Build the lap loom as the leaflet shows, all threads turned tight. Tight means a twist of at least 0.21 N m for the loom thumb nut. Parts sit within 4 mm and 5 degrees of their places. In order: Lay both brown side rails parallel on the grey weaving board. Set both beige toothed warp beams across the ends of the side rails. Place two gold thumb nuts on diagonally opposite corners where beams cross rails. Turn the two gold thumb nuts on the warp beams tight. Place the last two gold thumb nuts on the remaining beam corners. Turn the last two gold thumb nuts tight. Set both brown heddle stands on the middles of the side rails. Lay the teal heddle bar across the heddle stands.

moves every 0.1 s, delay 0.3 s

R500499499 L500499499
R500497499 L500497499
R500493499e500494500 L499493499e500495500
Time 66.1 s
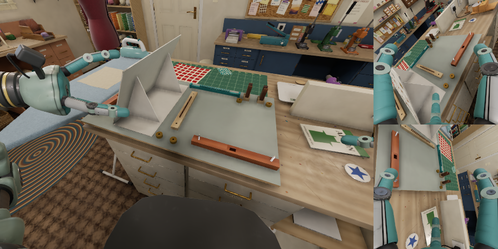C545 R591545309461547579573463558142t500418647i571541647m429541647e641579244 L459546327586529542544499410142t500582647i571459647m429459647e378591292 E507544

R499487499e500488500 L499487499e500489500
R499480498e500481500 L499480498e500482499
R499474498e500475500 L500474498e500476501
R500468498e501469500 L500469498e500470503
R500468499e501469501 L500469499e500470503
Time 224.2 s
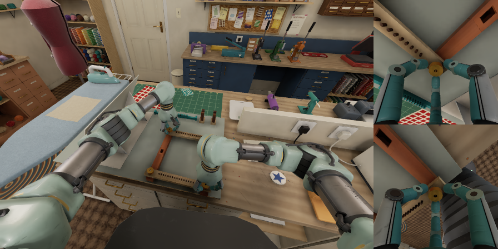C545 R519644315500600500526500403034t500475646i522513646m478512647e588592307 L476644391500600499467499406034t500525647i521488646m478488646e440583329 E507544

R500499499500437500500 L501498497500437500500
R500499499500437500500 L500498498501437500500
R500498499500437500500e495517492 L500498498500437500500
R500498499500437500500 L500498498500437500500
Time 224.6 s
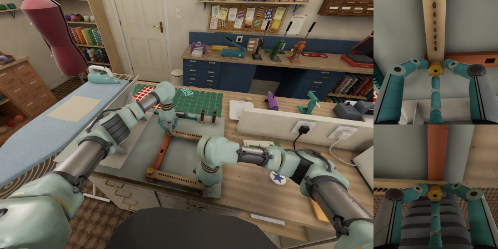C545 R519644315500600500586500449034t500475646i522513646m478512647e587598304 L476644391500600499542499409034t500525647i521488646m478488646e440582330 E507544

R500499498500437500500 L500498498500437500500
R500499499500449500500 L500498498500448501500
R500499499500469500500 L500498498500469500500
R500499499 L500498497500488500500
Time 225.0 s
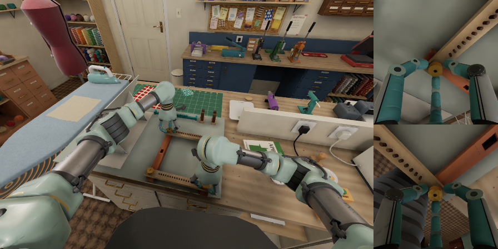C545 R519644315500600500597500524034t500475646i522513646m478512647e585603301 L476644391500600499594500465034t500525647i521488646m478488646e440581330 E507544

hold
hold
hold
hold
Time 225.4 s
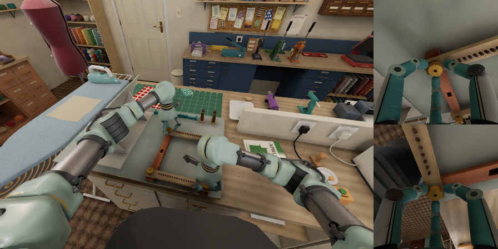C545 R519644315500600500587500549034t500475646i522513646m478512647e585604301 L476644391500600499600500492034t500525647i521488646m478488646e440581330 E507544

hold
L499499498
hold
hold
L500499498
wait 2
R499499498500502500500t500503500i497498500m504498500 L500498498500502500500t500495500i497502501m503501501
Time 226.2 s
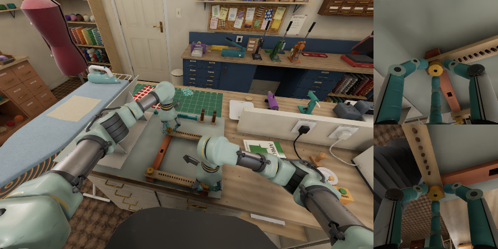C545 R519644315500600500587500549034t500475646i522513646m478512647e584604301 L476644391500600499600500491034t500525647i521488646m478488646e440581330 E507544

R499499498500506500500t500504500 L500498498500506500500t500494500m503502501
R499498498500515500500i497498500m504498500e499500500 L500498498500515500500i496502500m504502500
R499498499501526500500t500504500i497498500m503498500 L500498498500526500500t500498499i498501499m502501499
R500498499500542500500t500501500i497498499m503498499 L500498498500541500500t500495498i495503498m505503498
R500499499500555500500t500504498i493496497m507496497 L500498497500555500500t500492497i491505496m509505496
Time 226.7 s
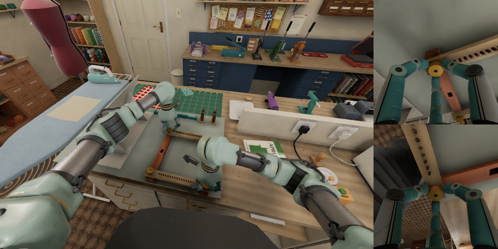C545 R519644315500600500589500545028t500478646i519511646m481511647e584604301 L476644391500600499599500487028t500521647i519489647m480489647e440581330 E507544

R500499499500563500500t500504498i492497497m508495496e505486507 L500498497500563500500t500491496i490507495m510506495
R500499498500566500500t500505498 L500498498500566500500t500491496i490507495m511505495
R500498498500566500500 L500498498500566499500
R500498498500566500500i493498497m506495497e505487506 L499497498500566499500
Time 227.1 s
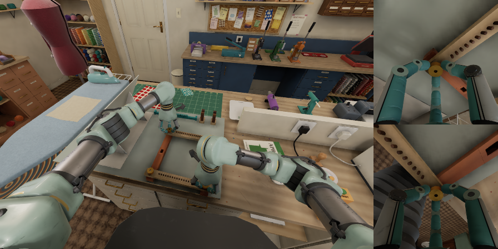C545 R519644315500600500599500484023t500480646i518509646m484510646e586600303 L476644390500600499573500432023t500519646i517489646m483490646e440582330 E507544

R500498499500566500500t500505498 L499497498500567499500
R500498499500567500500i492498497m506495497 L500497498500567500500
R500498499500567500500e502486506 L500497498500567500500
R500498499500567500500t500506498m507494497 L500497498500566500500
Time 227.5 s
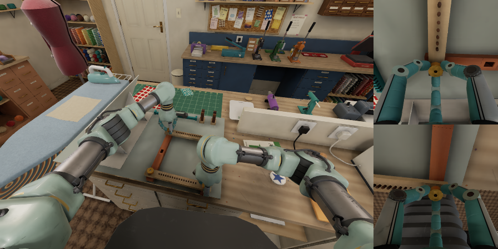C545 R519644315500600500565500424023t500480646i518509646m484510646e587595305 L476644391500600499511499401023t500519646i517490646m483490646e441583329 E507544

R500498498500566500500t500507497i491497496m508493496 L500497498500566499500
R500498498500566500500e501488505 L500497498500566499500
R500498498500566500500 L500497498500567499500
R500498498500567500500 L500497497501567500500
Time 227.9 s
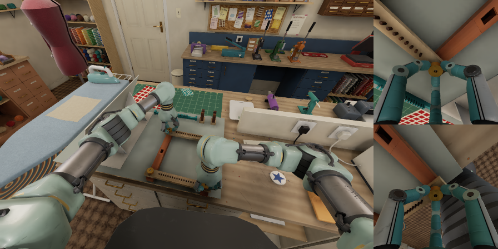C545 R519644315500600500488500401023t500480646i517509646m484510646e588589308 L476645391500600499435499424023t500519646i517490646m483490646e441584329 E507544

R500498499500567500500e500488505 L500497497501567500500
R500498499500567500500 L500497497501566500500
R500498499500566500500 L500498498500566500500
R500498499500566500500e500488504 L500497498500566500500
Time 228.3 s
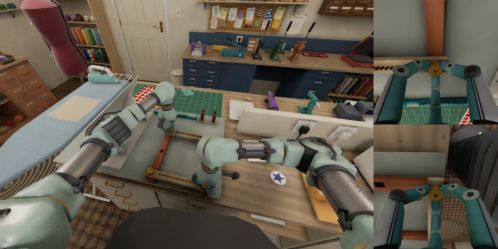C545 R519644315500600500420500441022t500480646i517509645m483509646e588584310 L476644390500600499400500496023t500519646i517490646m483490646e441585329 E507544

R500498498500566500500 L500497498500567500500
R500498498500567500500 L500497497500567500500
R500498498500567500500e499489504 L500498497500567500500
R500498499500563500500 L500497497500563500500t500493497i493510495
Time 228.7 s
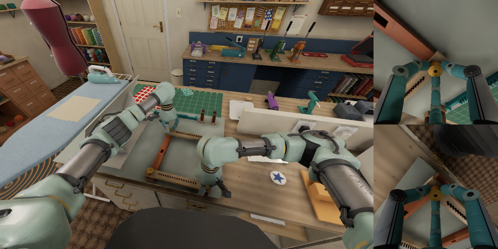C545 R519644315500600500402500518022t500480646i517509645m484510646e588580311 L476644391500600499428500570023t500519646i516489646m482491646e442585329 E507544

R500498499500544500500i489499496m506491495 L500497497500544500500i494511495m513501495
R500498499500522500500 L500497497500523500500i495512496m515499495
Ri487502496m504489496
Li496512496m516497495
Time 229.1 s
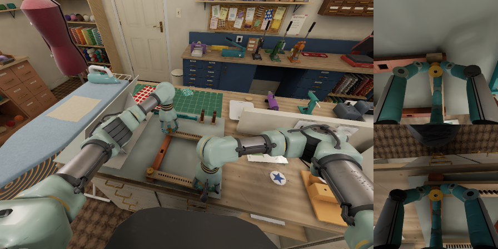C545 R519644315500600500443500582023t500480645i519506646m486512646e588576313 L476644391500600499499501600023t500518646i514487645m480495646e442585329 E507544

Ri487503496m503488496
R500498499500501500500t500509496i484502494m505486494 Lt500490496i494514494m518497493
R500498499500502500500t500514493i477498490m512482490 L500498497500501500500t500486494i488517491m523501490
R500498499500504500500t500515493i476498489m513482489 L501498497500504500500t500485493i488517490m524502489
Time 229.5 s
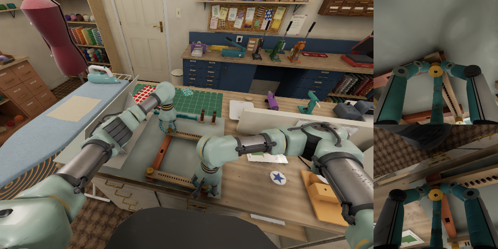C545 R518644315500600500452500588023t500480646i519506646m486511646e588575313 L476644391500600499510501599022t500519646i514488646m481494646e442585329 E507544

R500499499500510500500m513482489 L501498497500510500500i487517490
R500499499500517500500m513481489 L501498497500517500500i488517490m523501489
R500499499500523500500e502502499 L500499497500523500500
R501500499501526500500 L500500497500526500500t499486494i488517491m523500490
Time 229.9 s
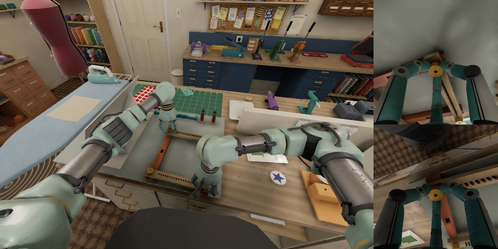C545 R518644315500600500454500589022t500481645i518506645m485511645e588575313 L476644391500600499512501599021t500518646i515489646m482493646e442585329 E507544

R501500499501527500500i476500490m513480489 L500500497500527500500
R501501499500528500500 L500500497500528500500
R500501500500528500500i475503489 L500500497500528500500t499486493i489518491m523499490
R501500500500529500500 L499500497500529500500
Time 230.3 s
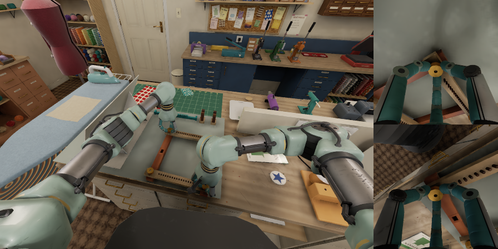C545 R518645315500600500479500598022t500481645i518505645m485511645e588575313 L477645391500600500538501593022t500518646i515489646m482493645e442586329 E507544

R501500500500529500500 L499500498500529500500t499487494i490521491m520496492
R500500499500528500500 L499500499500528499500
R500500500500520500500 L499500498500520500500m517502492
hold
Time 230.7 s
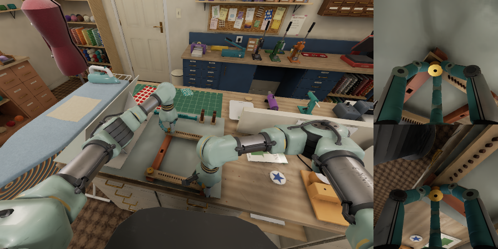C545 R518645315500600500513500599021t500481645i517509645m484508645e587573314 L477645391499600500566501575021t500519646i515487646m486490645e442586329 E507544

Lt499485493m516507492
Lt499485493m513509493
hold
Rt500511495i484494493m511486493 Lt500489495i491509494m510507495
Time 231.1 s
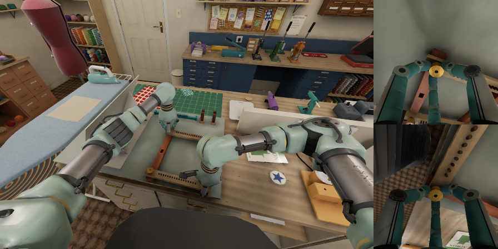C545 R519645315500600500533500594022t500481645i517509645m484509645e587572314 L476645391499600500581500559022t500520647i515491646m488486645e442586329 E507544

R500500499500499500500t500504498i494499498m504495498 L501499498499498499500t500496498i498504498m504502498
R500500499500495500500t500499500i500501500m499500500 L502499498499494499500t500501500i501500500m500499500e504495501
R499500499500486500500t500498500i501503500m498501500 L502499497500485500500t500502500i503500500m499498500
R499500498500475500500t500497500i502503500m496501500e501508498 L502498497500475500500t500503500i503499500m498498500
R499499498500461500500t500498500 L502498498500461500500t500503500i503499500m497498500
R500498498500450500500i501501500 L501497498500451500500i502499500
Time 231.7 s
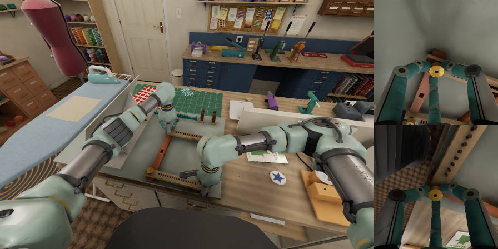C545 R519645315500600500530500596024t500479646i519508646m484510646e587572314 L476645391500600499578500562024t500521647i516489646m486486645e442585329 E507544

R500498498500444500500i501501500m498501500e502512496 L501497498500444500500m499500500
R500499498500446500500t500499500i501502500m498502500 L501497497500445500500t500501500
R500499498500462500500t500499501i501502501m498502501 L501497497500461500500
Rt500499501i501502501m498501501
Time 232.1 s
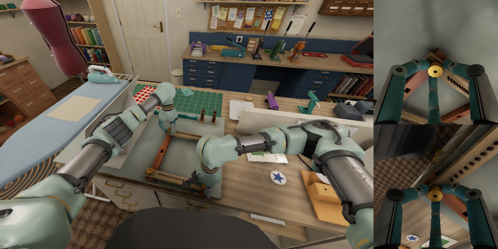C545 R518645315500600500481500598029t500476646i520510646m481511646e587575313 L477645390500600499540501592031t500524647i520489646m484484645e442585329 E507544

Rt500499501 L500498498
R500499499500499500500m499500500
hold
hold
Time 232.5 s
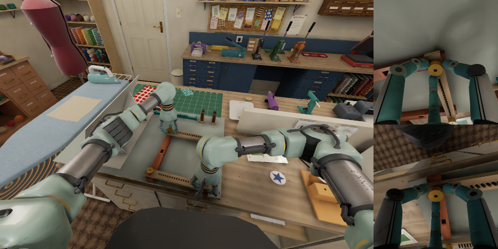C545 R518645315500600500443500582033t500475647i522512647m479512647e588577313 L477645390500600499498501600031t500525647i520488646m484484645e442585329 E507544

R500499499501502500500t500505500i496498500m504498500 L499498498500501500500t500496500i498502501m498506502
L499498498500502500500t500495500i497502501m499506502
R500499499500503500500t500506500i496497500 L499498498500503500500t500495500m500506501
R500499499500504500500t500502500i498499500 L499498498501504500500t500499499i498501499m501502499
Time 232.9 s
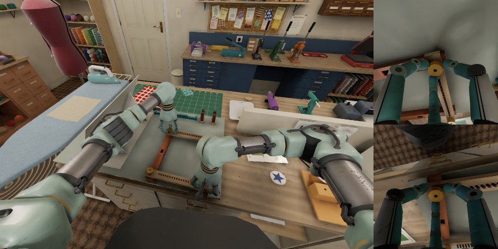C545 R518645315500600500442500582033t500476647i521512647m478512646e588577313 L477645391500600499499501600031t500525647i520488646m483485646e442585329 E507544

R500499499500508500500t500507497i492495496m508496496 L500498498501508500500t500496498i493504497m506504497
R500499499500512500500t500513494i484491491m515491492 L500499498500512500500t500492496i489507494m510506494
R500499499500517500500t500516492i481489489m518489490 L500499498500517500500t500493497i490506495
R500499499500521500500 L500498498500520500500t500492496i488508493m512506494
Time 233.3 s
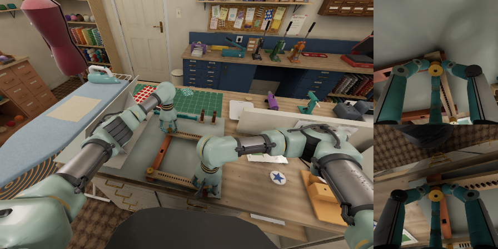C545 R518645315500600500447500585025t500480647i518510647m483510646e588577313 L477645391500600500504500600025t500521646i518489647m483490646e442585329 E507544

R500499499500524500500t500512494i483492491m513491492 L500498498500523500500t500490496i487510493m514506493
R500499498500525500500t500514494i480492490m513489492 L500498497500525500500i487511492m515506492
R500499498500526500500t500514493i478493489m513487491e500500500 L500499497500527500500t500488495i487513492m518506491
R500500499501527500500t500515493i477495489m512485491 L500499497500527500500t500486493i486515490m522505489
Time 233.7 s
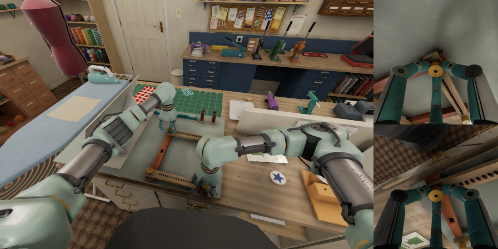C545 R518645315500600500468500595021t500481646i519507646m486511645e588575313 L477645391500600499527501596022t500519645i515488646m483493645e442585329 E507544

R500500499501528500500i476497489 L500499497500528500500t500485493i487516490m523503489
R500500499501527500500i476499489m509483491 L499499497500527500500i488518490m523502489
R500500500500522500500i476501490m509480492 L499499498500522500500i488520489m522499490
R501500500500516500500t500514493i477503490m508478491 L499499498500515500500t500485493i489522490m522497491
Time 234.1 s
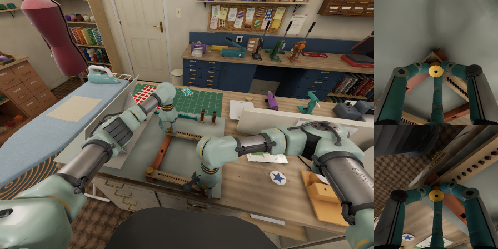C545 R518645314500600500500500600021t500482646i519504645m488514645e587574313 L477645391500600499556501583021t500519645i513486645m483497645e442585329 E507544

Ri478505491m508476491 L499499498500508500500i490524490m523496491
Ri478506492m507475491 Li491526489m523494491
R501500499t501513494i478508492m506474491
Lt499485492i492528488m523492491
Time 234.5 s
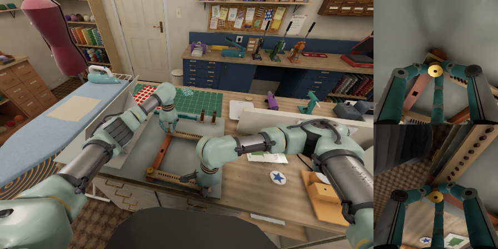C545 R518645315500600500521500598021t500482646i518502645m488516645e587573314 L477645391500600499572501569021t500519645i512484645m483499644e443586329 E507544

hold
Rt501510495i484503494m507482493 Lt499488494i491520491m518496493
Rt500503499i495501499m503495499 Lt500496499i496506498m505499499
Rt500499500i501501500m499500500 Lt500501500i500499500m499500500
Rt500498500i502502500m498501500 Lt500502500i502499500m498499500
Rt500497500i502503500m496500500 Lt500503500i504499500m498497500
Rt500496500i503504500m495501501 Lt500504500i505499500m497496500
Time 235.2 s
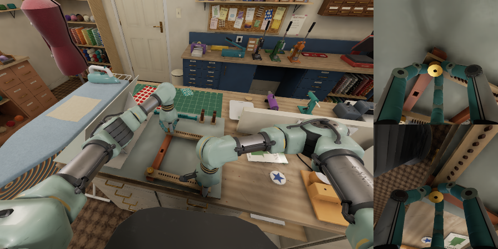C545 R518645315500600500521500598022t500481646i519502645m488517645e587573314 L477645391500600499573501569022t500520646i511483645m483499644e443586329 E507544

Rt500493500i505507501m491501501 Lt500508500i510500501m493491501
Ri505511502m489501502 L500498498t500506501i512501502m493489502
Ri506509502m488500502 Li512502502m496491502
Ri504510502m488499502 Li510501502
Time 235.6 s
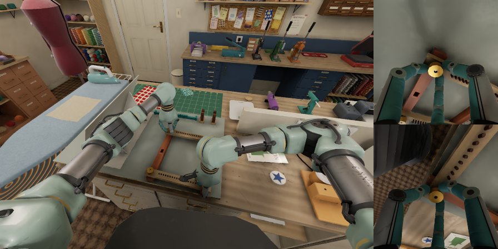C545 R518645315500600500522500598028t500477646i521504644m487518644e587573314 L477645391500600499573501568029t500524646i515482645m480497644e442586329 E507544

Ri503509502m489497502 Li506502501
Ri502508502m490496502 Li500501500m500499500
R501499499m492496502 L500496498i497501500m500499500
R501491499 L500489498
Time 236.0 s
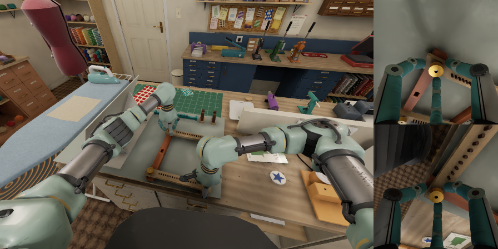C545 R518645315500600500522500598040t500473646i525513646m476517645e587573314 L477645391500600499573501568043t500529647i527484647m475487646e443586329 E507544

R502483500m498498501 L501481498501500500500
R508475509504500500500i500499501m506501500 L507475499504500499500
R517474519509500500500i498495499m508501499e518484495 L514475501509499498500
R528478532515500501500 L523481504514499497500
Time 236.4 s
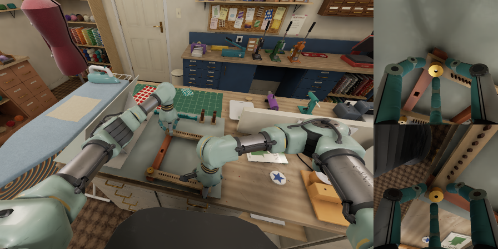C545 R519644315500600500522500598046t500473646i526519647m468512647e587571314 L477644391500600499573501568042t500529647i526485647m475486646e442585329 E507544

R537485540518500501500i498496499 L530489506518498496500
R542490546521500501500 L535495506520498495500
R543493548522500501500 L536497507521498495500
R542493548522500501500 L535497508521499495500
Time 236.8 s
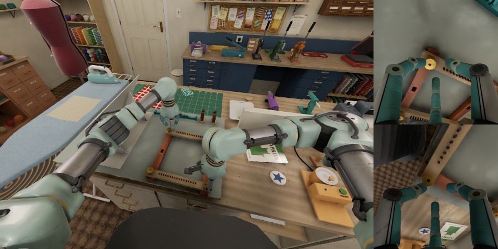C545 R525636323499599512522488597040t500473646i525515647m475514647e597566311 L482636392502599511572491568042t500529647i525486647m475486646e440585328 E507544

R541493548522500501500 L534498508521499495500
R541492548522500501500 L534498507521499494500
R541492548522500501500 L533498507521498494500
R540492547521500501500 L534498508521499494500
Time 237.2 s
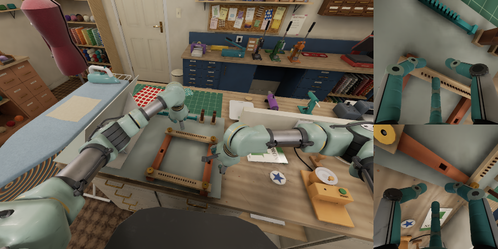C545 R540633341498593537522464591039t500473646i524514647m476513647e610569301 L495635396507593536570470565042t500529647i525486647m475486646e440591326 E507544

R540493547521500501500 L534498508521499494500
R536494543520500501500 L533498508521499494500
R531495537518500501500 L532499508520499494500
R523495528514500501500 L529502512518499495500
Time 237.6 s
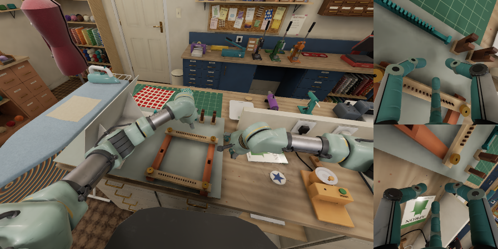C545 R555630360497580560523443578039t500473646i524514647m476513647e619574291 L507635400513580558566449556042t500529647i525486647m475486646e444597324 E507544

R516496520510500500500 L524506515514499496500
R508497511 L515508517509499497500
L508509515505500498500
L502505510
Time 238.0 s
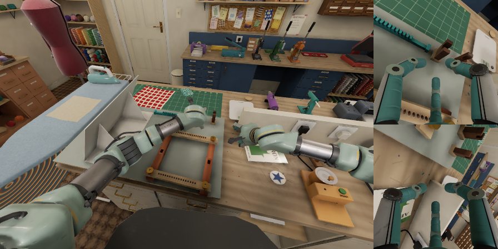C545 R566629374496566575524427564039t500473646i524514647m476513647e623578286 L520636406517562577561433542042t500529647i525486647m475486646e451601322 E507544

hold
hold
hold
hold
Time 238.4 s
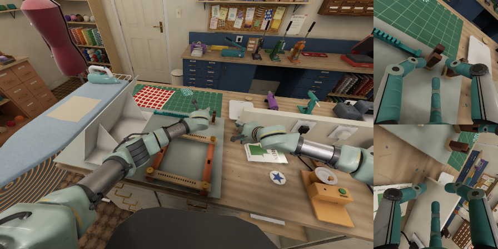C545 R567629375496564576524426563039t500472646i524514647m476513647e623578285 L522638410517559579560430539042t500529647i525486647m475486646e455600321 E507544

R499498499 L499499498
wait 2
R498498500 L498499499
hold
L498499499
hold
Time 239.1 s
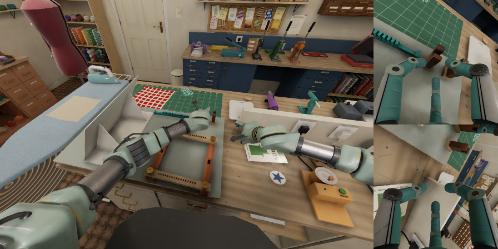C545 R567629375496564576524426563039t500472646i524514647m476513647e623578286 L523638410518559579560430539042t500529647i525486647m475486646e455600321 E507544

hold
L500502505
L502507511
L503510516499499500500
L503511516
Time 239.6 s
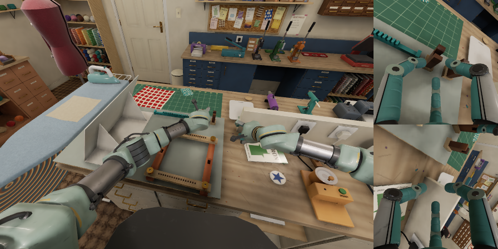C545 R567628376496564576524426563039t500472646i524514647m476513647e623578286 L522639410518559579560430539042t500529647i525486647m475486646e455600321 E507544

L502509515
L501509512
R498498498 L500505507
hold
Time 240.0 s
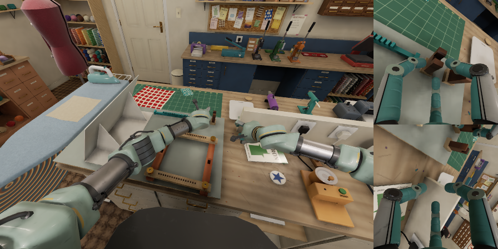C545 R567628376496564576524426563039t500472646i524514647m476513647e622578286 L524643416517559579559430540042t500529647i525486647m475486646e463596322 E507544

hold
hold
hold
hold
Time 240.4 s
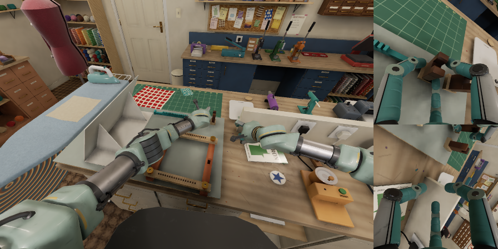C545 R567628375496564577524426563039t500472646i524514647m476513647e622578286 L524645420517559579559430540042t500529647i525486647m475486646e467595322 E507544

L499498497
L498497497
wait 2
L498498497
hold
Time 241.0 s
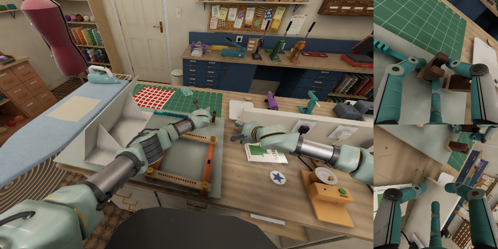C545 R567628375496564576524426563039t500472646i524514647m476513647e622578286 L524645419517559579559430540042t500529647i525486647m475486646e466595322 E507544

hold
Rt500498500i501501500m499501500 Lt500495500i495503500m504502500
hold
Lt500495500i495503500m504502500
Lt500495500i495503500m504502500
Lt500495500i495503500m504502500
